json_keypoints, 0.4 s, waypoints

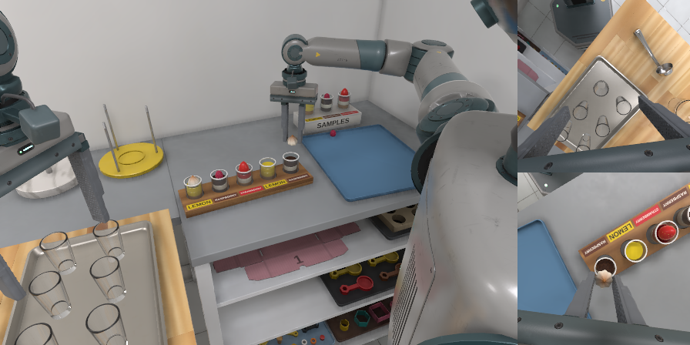R 449 -588 133, -1 5 -100, 100 8 -1, 33. L 551 112 315, 0 0 -100, 0 100 0, 128. Base. Camera 182 308 637, 33 -76 -56, -93 -37 -4
{"right": {"points": [450.0, -593.9, 252.9, 422.3, -590.5, 133.2, 475.2, -586.4, 132.9]}, "left": {"points": [551.1, 112.2, 434.9, 551.0, 186.4, 315.0, 551.1, 38.4, 314.8]}, "base": [0.0, 0.0, 0.000]}

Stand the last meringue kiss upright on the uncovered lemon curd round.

{"right": {"points": [505.0, -527.3, 232.2, 478.5, -527.7, 112.3, 530.8, -526.3, 112.1]}, "left": {"points": [551.2, 112.4, 434.8, 551.2, 186.4, 314.8, 551.3, 38.4, 314.8]}}
